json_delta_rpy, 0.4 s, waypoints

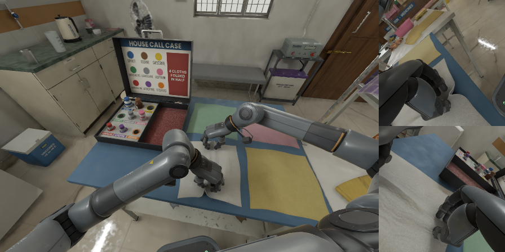R 468 -187 16, -1 1 -100, 38 92 0, 17, tips 17 29 123, 25 62 124, 6 64 124, -13 42 58. L 306 -119 16, -1 -2 -100, 39 92 -2, 17, tips 17 -31 122, 25 -64 124, 6 -64 123, -13 -42 57. Base. Head -11 46. Camera 128 -16 522, 68 -14 -72, -20 -98 0

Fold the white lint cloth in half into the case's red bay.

{"right": {"position": {"x": 0.2, "y": 0.0, "z": 3.1}, "grip": 0.19, "thumb": {"thumb_x": 0.0, "thumb_y": -0.8, "thumb_z": 0.7}, "index": {"index_x": 0.2, "index_y": -0.6, "index_z": -0.3}, "middle": {"middle_x": 0.0, "middle_y": 0.1, "middle_z": 0.7}, "ring": {"ring_x": 0.0, "ring_y": -1.2, "ring_z": 5.3}}, "left": {"position": {"x": 0.1, "y": -0.1, "z": 3.0}, "rotation": {"roll": 0.1, "pitch": 0.0, "yaw": 0.0}, "grip": 0.20, "thumb": {"thumb_x": 0.0, "thumb_y": 3.0, "thumb_z": 1.0}, "index": {"index_x": 0.3, "index_y": 0.7, "index_z": -0.4}, "middle": {"middle_x": 0.0, "middle_y": -1.0, "middle_z": 1.0}, "ring": {"ring_x": 0.1, "ring_y": 1.7, "ring_z": 6.1}}}
